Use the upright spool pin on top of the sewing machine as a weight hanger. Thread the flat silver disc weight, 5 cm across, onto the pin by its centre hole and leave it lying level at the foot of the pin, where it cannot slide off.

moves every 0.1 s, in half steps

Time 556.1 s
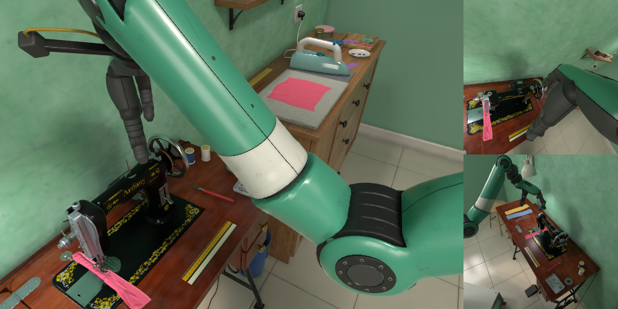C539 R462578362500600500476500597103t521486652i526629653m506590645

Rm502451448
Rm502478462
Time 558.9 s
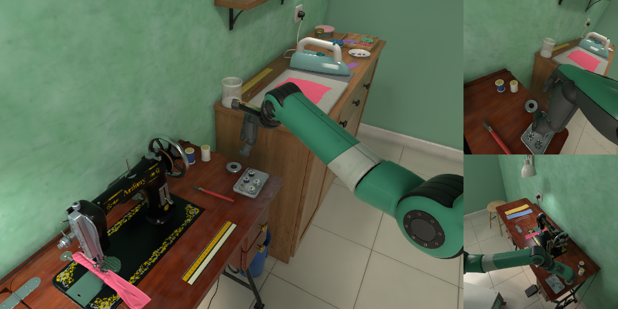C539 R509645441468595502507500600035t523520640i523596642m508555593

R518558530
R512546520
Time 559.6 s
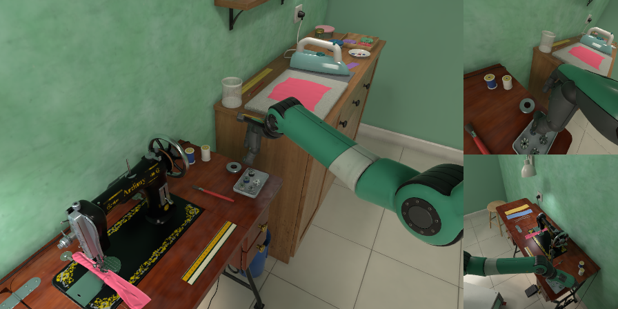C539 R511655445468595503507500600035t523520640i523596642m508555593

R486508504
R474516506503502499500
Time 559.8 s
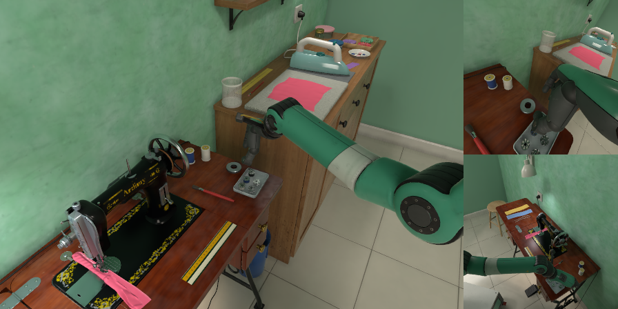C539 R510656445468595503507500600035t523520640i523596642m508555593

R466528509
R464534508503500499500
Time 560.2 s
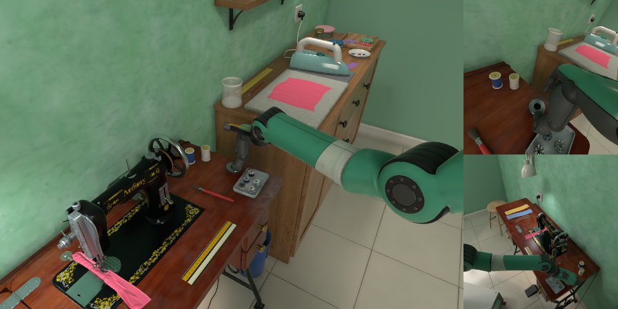C539 R503663447469595504508498600035t523520640i523596642m508555593

R492534502
R496526500
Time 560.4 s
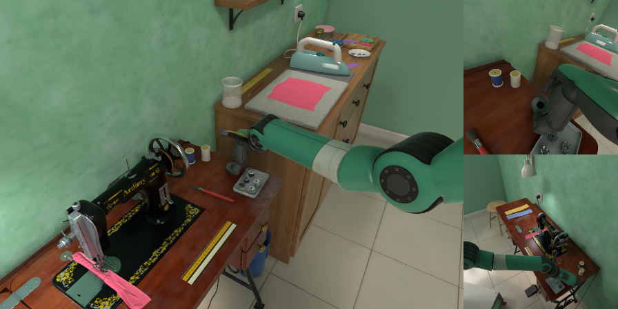C539 R502667447469595506508497600035t523520640i523596642m508555593

R497520501
R500516500
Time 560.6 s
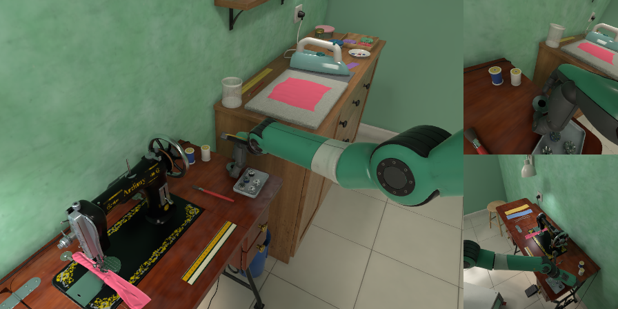C539 R501670447468595506508497600035t523520640i523596642m508555593

R501512498
R500508500
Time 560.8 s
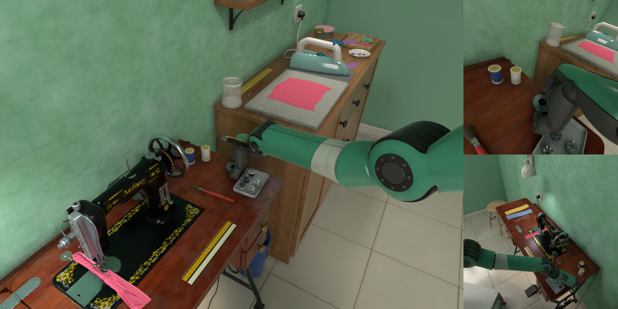C539 R501671447468595506508497600035t523520639i523596642m508555593

hold
hold
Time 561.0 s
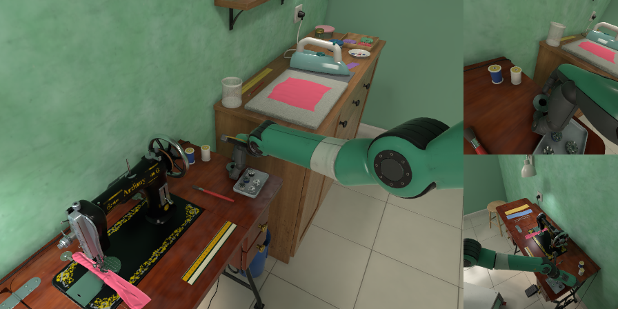C539 R501671448468595506508497600035t523520639i523596642m508555593

R505510498t500503496i501498495
R508514498501500498500t501505494i502495493
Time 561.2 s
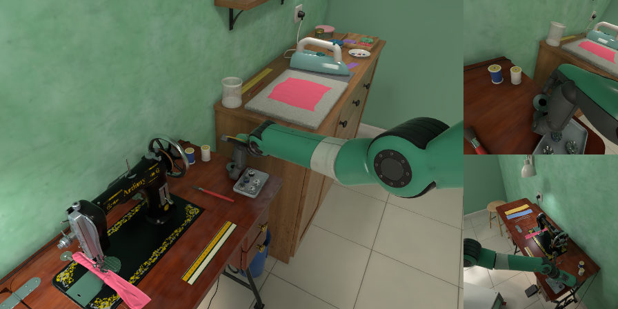C539 R502671447468595505508497600034t524521638i523596641m508555593

R508514498t500505495
R504510497t500504498i501495498
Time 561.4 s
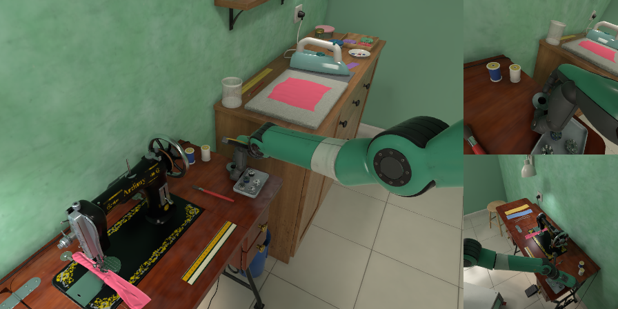C539 R502672447469595506508497600028t525525634i525592635m508555593

R502508501t499497503i500499500
Rt499500503i500497499m500500499
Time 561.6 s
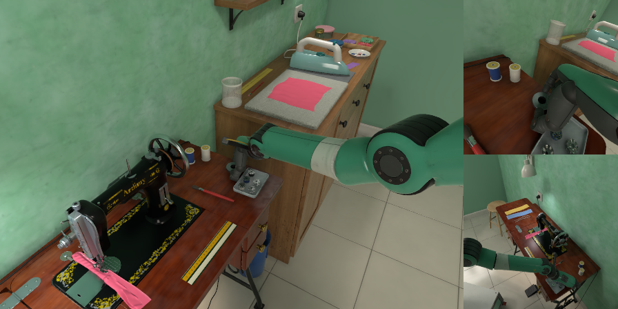C539 R502673448469595506508497600028t525525633i525591635m508555593

Rt499501503i500497499m500500496
R503510495t499503500i500496499
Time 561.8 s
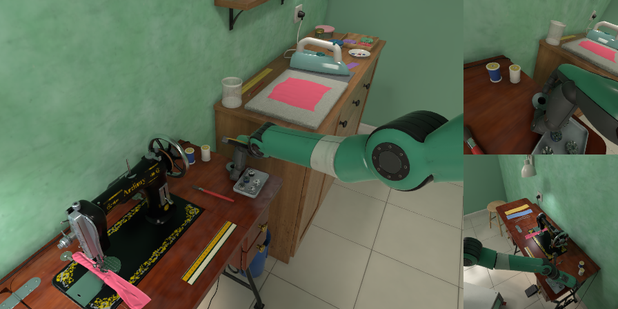C539 R502672448468595506508497600028t525524635i525590635m508555592

Rm500500496
Rt499504499m500500497
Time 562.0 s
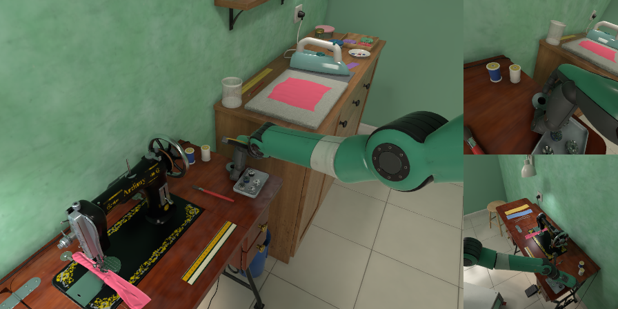C539 R502672448468595506508497600027t525524634i525589634m508555589

Rt500504498i501497500
R504508497
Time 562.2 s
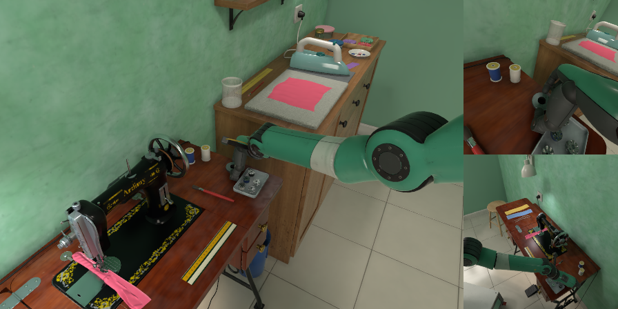C539 R502673448469595506508497600026t525525634i525589634m508555587

R501500498m500500499
R499490497i500496500
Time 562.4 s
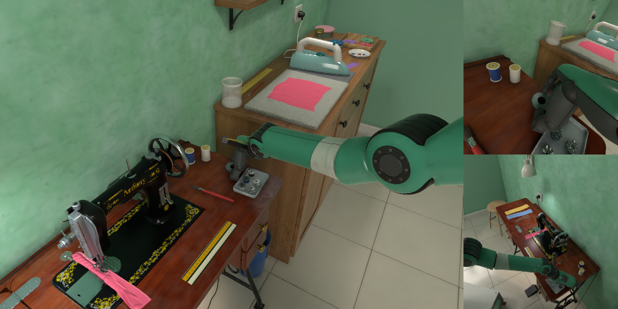C539 R502672448469595506508497600026t525526633i526589635m508555587

R498480499
R498474499t500503499i500495499
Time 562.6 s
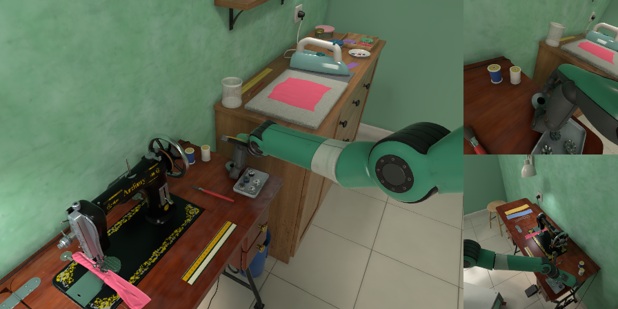C539 R502670447469595506508497600025t525526633i525589636m508555586

R496464500t500504499i501494498m500500499
R494456499m500500498
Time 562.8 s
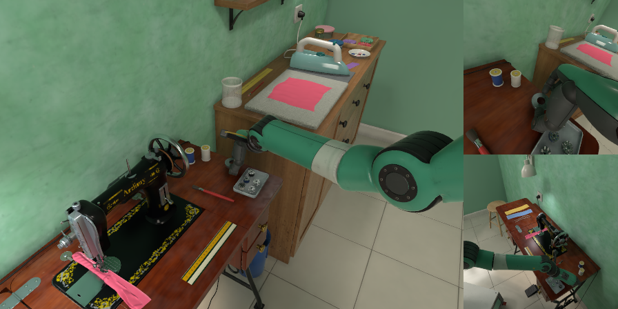C539 R501666447469595506508497600025t525526633i525589636m508555586

R493450501t500505499i501493498
R492452502t500506499i501492498m500500497
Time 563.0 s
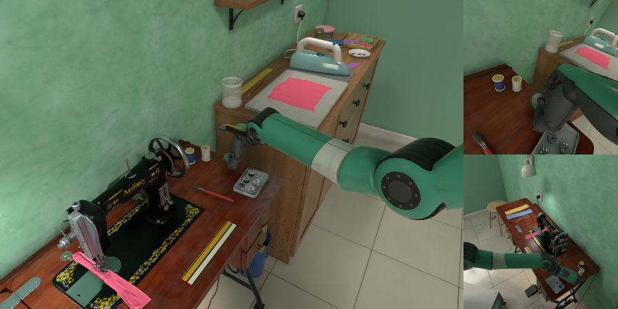C539 R501660447469595506508497600025t525526634i525589636m508555585

R495470502
Rt500507498i502491497m500500497
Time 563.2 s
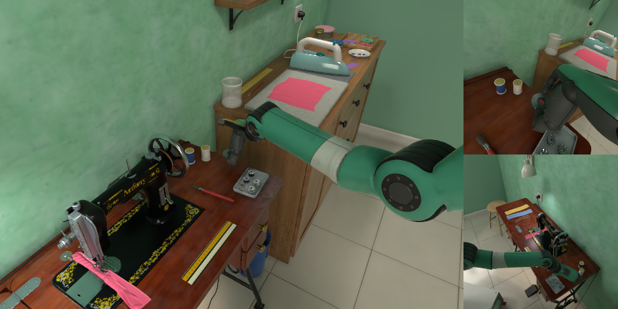C539 R500658447469595506508497600025t525526634i525588636m508555583

hold
Rt500509497i502490496m500501498
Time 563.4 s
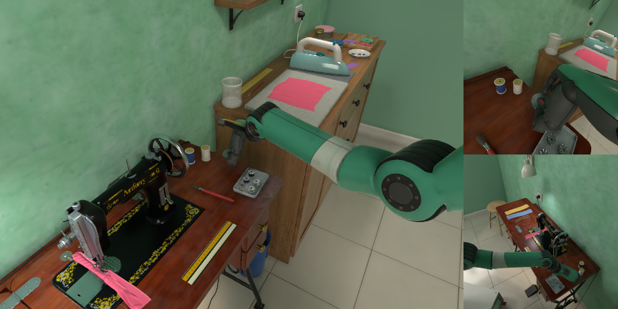C539 R500658447469595506508497600025t525526634i525588636m508555581

hold
Rt500510497m500501498
R500490500500496500500
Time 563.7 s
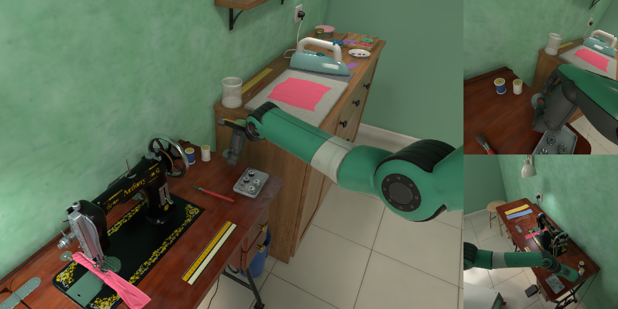C539 R500658447469595506508497600026t525526634i525588636m508556580

R498478499500492500500
R496464495500486500500
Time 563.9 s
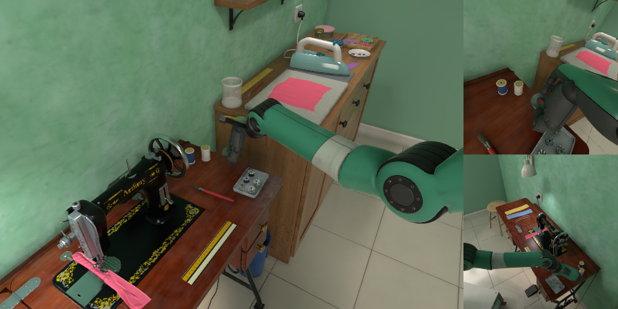C539 R500655447469595505504497600026t525526634i525588636m508556579

R491452491500480500500
R489440487500478500500
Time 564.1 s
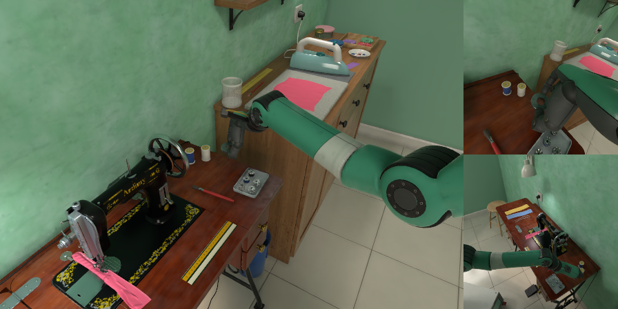C539 R499649446469595502496496600026t525526634i525588636m508556579

R484430483498476499500
R478424477498474499500
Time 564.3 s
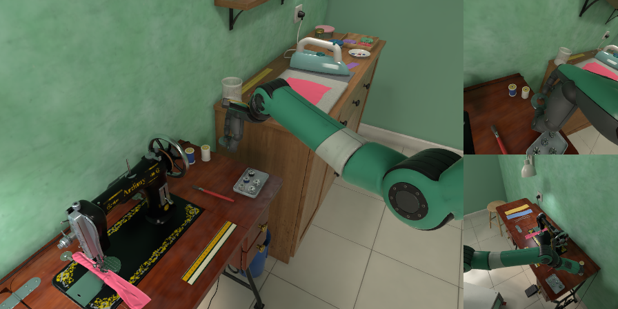C539 R497641444469595499487496599026t525526634i525588636m508556579

R475418471498474499500
R468416462497474501500
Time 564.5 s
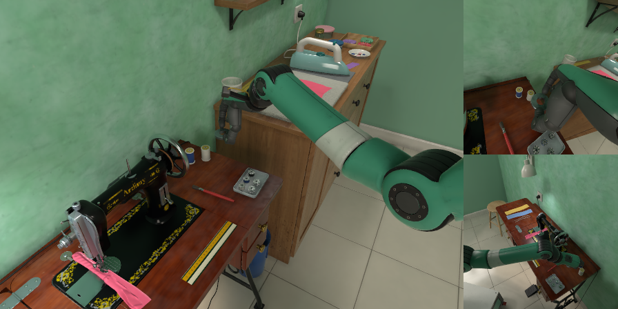C539 R494632440470595496477497597025t525526634i525588636m508556579

R462418457497474501500
R459424450498474499500
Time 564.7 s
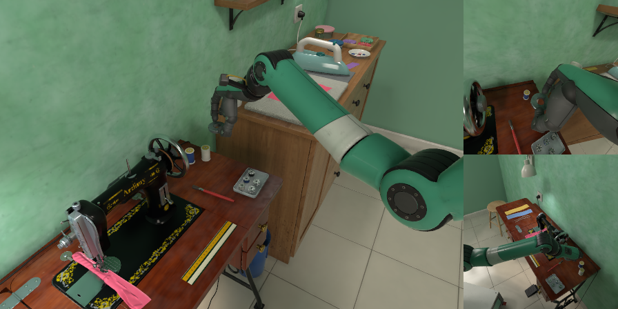C539 R490623435470595493467497595025t525526634i525588636m508556579

R454430446498474499500
R452436442498474499500
